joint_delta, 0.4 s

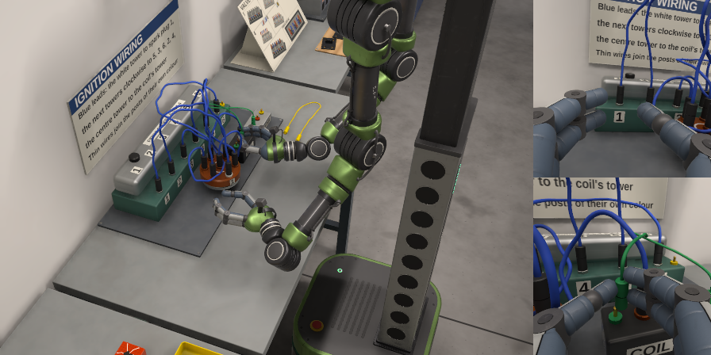R joints -55 -6 64 50 40 46, 465 12 110, 97 -24 0, -24 -97 10, 6, tips 0 -13 145, 12 10 146, -12 11 146. L joints 62 -11 64 85 -109 -43, 395 317 136, 98 -10 16, -10 -99 0, 28, tips 0 23 146, 12 -22 147, -12 -22 147. Torso joints 798. Base. Camera -206 1464 1420, 28 -68 -68, -93 -38 0

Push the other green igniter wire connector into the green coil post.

R526535440448499551494t500505498i500494498m500494498 L500500501500499500499t500500500i500501500 B500500500
